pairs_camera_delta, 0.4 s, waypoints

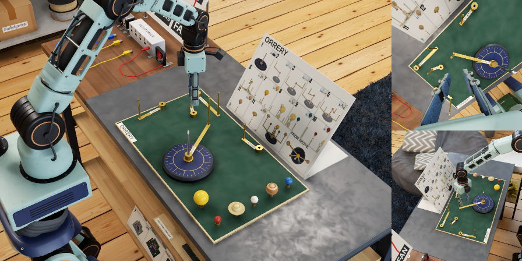R -7 -114 1717, -1 74 67, 12 67 -74, 38. Base. Camera 1242, 1 -74 -68

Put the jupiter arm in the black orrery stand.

position x=+14 y=-66 z=+151 rotation rx=+0.7 ry=-12.6 rz=-12.1 | base forward=+0 left=+0 turn_left=+0.0
